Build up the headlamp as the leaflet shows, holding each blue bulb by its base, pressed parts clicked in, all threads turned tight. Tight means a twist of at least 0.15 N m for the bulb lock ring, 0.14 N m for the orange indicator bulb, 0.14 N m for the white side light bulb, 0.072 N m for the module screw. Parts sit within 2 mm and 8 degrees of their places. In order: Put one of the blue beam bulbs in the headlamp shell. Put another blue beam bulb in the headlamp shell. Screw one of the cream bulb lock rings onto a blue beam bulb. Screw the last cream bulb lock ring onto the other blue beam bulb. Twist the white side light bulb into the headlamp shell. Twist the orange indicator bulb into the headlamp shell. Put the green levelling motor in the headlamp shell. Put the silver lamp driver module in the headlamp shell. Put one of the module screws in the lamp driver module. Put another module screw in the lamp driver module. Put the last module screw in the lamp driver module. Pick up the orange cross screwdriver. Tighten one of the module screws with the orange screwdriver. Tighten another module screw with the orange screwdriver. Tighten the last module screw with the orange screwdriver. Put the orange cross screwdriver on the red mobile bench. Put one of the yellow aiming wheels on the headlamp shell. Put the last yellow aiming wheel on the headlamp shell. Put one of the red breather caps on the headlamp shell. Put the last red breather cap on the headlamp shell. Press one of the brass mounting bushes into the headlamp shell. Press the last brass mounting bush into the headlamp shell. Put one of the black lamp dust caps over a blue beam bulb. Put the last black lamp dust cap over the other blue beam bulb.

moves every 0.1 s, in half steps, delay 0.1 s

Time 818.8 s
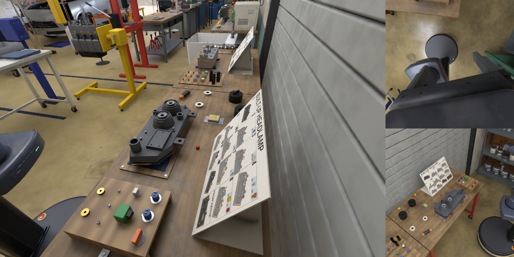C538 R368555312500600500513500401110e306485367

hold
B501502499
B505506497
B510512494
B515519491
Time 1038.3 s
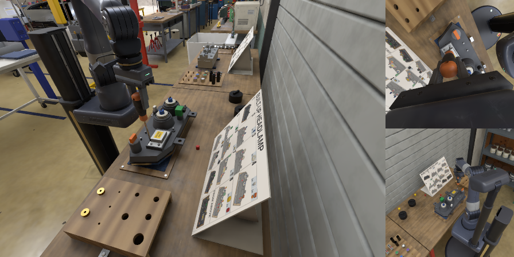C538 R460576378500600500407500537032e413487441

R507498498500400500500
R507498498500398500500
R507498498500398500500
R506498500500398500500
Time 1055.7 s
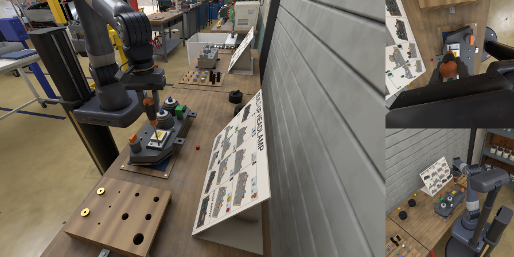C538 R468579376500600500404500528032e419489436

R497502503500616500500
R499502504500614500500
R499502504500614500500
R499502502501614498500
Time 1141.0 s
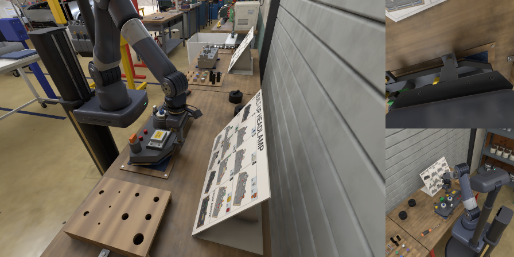C538 R488620387500600500475500403000e441501425

R523452535500492500510
R541468559500484500507
R557482580501478498506
R567490593501474498500
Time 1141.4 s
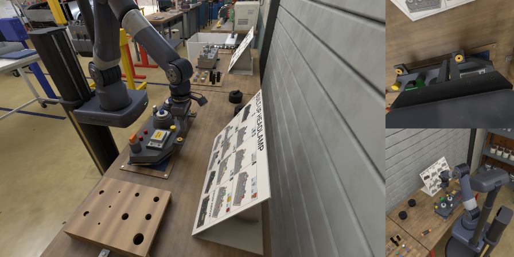C538 R495612397500600500484500401004e442498432

R571492599500474500504
R572492601500474500500
R574492602501472498503
R572492601501472498500
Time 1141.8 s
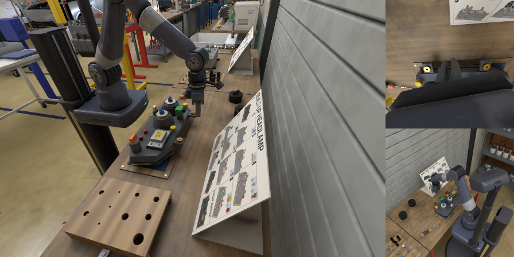C538 R511610419500600499504499400013e449500442

R571492603502474501503
R572492601502474501500
R571492599501474498503
R571492599501472498500
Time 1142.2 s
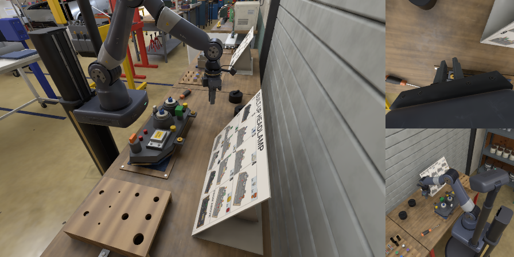C538 R527608442499600499524500403019e458505452

R569492598501472498503
R570492601503474499500
R570490601502474501504
R571492599500474500500
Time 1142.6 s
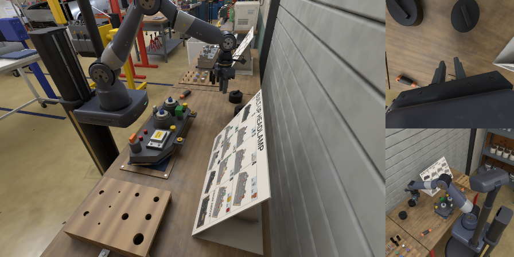C538 R543607464500600500544500410026e468514461

R569492598501474498500
R564494594501474498500
R558498583501476498503
R544512563501484498500
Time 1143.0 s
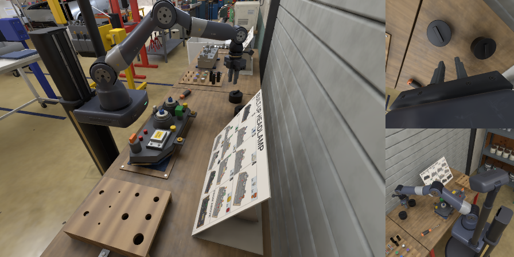C538 R558605485500600499561500420029e478530472

R528528539503490499500
R514538518503494499500
R504538506
R500526500
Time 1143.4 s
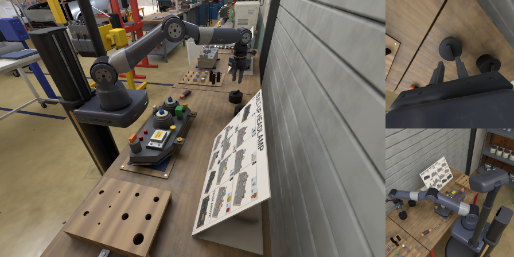C538 R564612493500600500566500425030e483539475

R496512499
hold
hold
R499498497
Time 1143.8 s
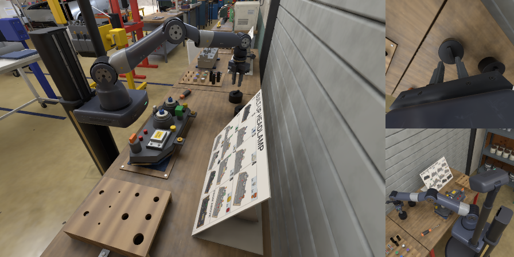C538 R564615493500600500566500425030e483539475

hold
hold
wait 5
R496496499
hold
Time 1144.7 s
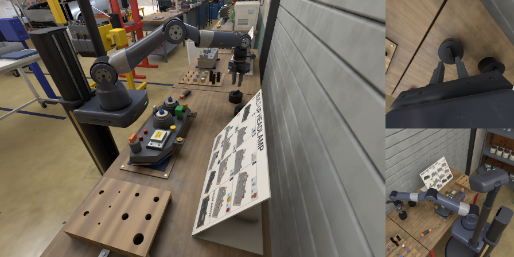C538 R564615493500600500566500425030e483539475

hold
hold
R501514498500498500500
R503532497498496499500
R504542495498496499500
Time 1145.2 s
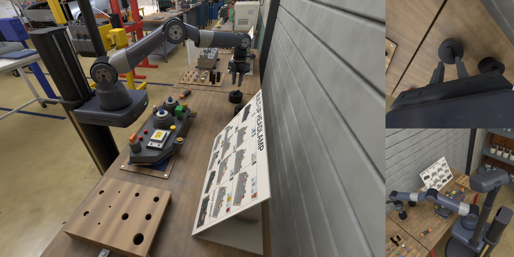C538 R564617493500600500567500426030e484541475

R501538498
R499536497500498500500
R498528499500498500470
R498514499
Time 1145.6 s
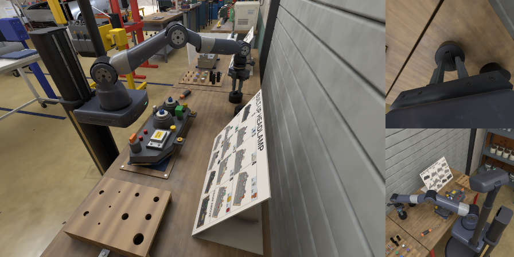C538 R565626493500600499568500427030e485545475

hold
hold
hold
hold
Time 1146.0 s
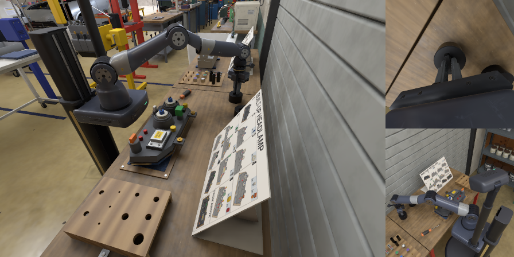C538 R565627493500600499568499427011e485546475

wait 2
R495472496
R488446493
R469436481500496500500
R448440469500490500500
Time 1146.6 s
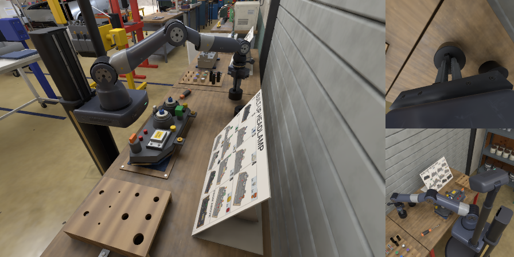C538 R562619491500600499569499428011e482537474

R423444455500486500500
R401448446500482500500
R390450440500482500500
R393450439501482503500
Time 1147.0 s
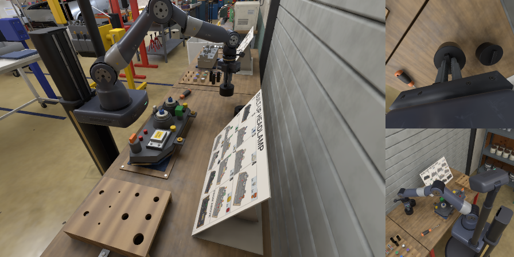C538 R542607480501600500578499437011e466513468

R393450439501480503500
R392452440499480502500
R393452439497482501500
R395450439499482502500
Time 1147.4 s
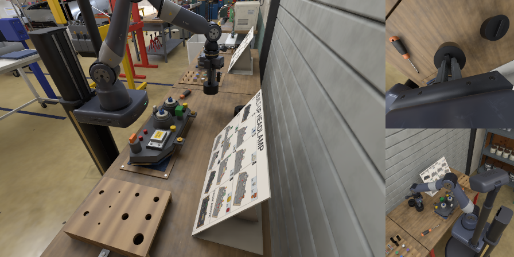C538 R519597467501600500586499449011e446496461

R393450439499480502500
R391450438499480502500
R393450439499482502500
R395452439499482502500
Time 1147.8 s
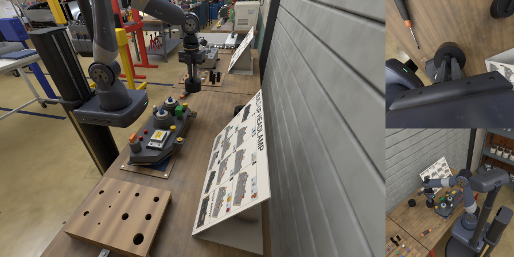C538 R496587453501600500593499462011e422487456

R402456444499482502500
R412462450499484502500
R434486461499488502500
R456512474499492502500
